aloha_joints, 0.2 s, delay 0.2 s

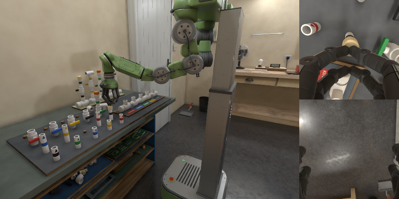R joints 62 -24 89 53 108 161 55, 260 -543 163, 0 0 -100, 99 -16 0, 126, tips 18 -74 147, 18 74 147, -18 74 147, -18 -74 147. L joints 29 -19 79 53 58 -145 -136, 435 394 116, 0 1 -100, 97 26 1, 0, tips 19 6 145, 18 -7 145, -18 -6 145, -18 7 146. Torso joints 712. Base. Camera -234 993 417, 52 -79 -31, -84 -54 -2
[0.503, -0.337, 1.375, 0.917, 1.005, -2.539, -2.368, 0.00, 0.019, 0.006, 0.145, 0.018, -0.007, 0.145, -0.018, -0.006, 0.145, -0.018, 0.007, 0.146, 1.087, -0.415, 1.548, 0.919, 1.890, 2.811, 0.968, 1.00, 0.018, -0.074, 0.147, 0.018, 0.074, 0.147, -0.018, 0.074, 0.147, -0.018, -0.074, 0.147, 0.712, 0.000, 0.000, 0.000]

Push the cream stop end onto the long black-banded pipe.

[0.511, -0.334, 1.405, 0.887, 1.037, -2.563, -2.352, 0.35, 0.019, 0.030, 0.146, 0.018, -0.030, 0.147, -0.018, -0.029, 0.147, -0.018, 0.029, 0.147, 1.089, -0.413, 1.548, 0.918, 1.890, 2.811, 0.967, 1.00, 0.018, -0.074, 0.147, 0.018, 0.074, 0.147, -0.018, 0.074, 0.147, -0.018, -0.074, 0.147, 0.713, 0.000, 0.000, 0.000]
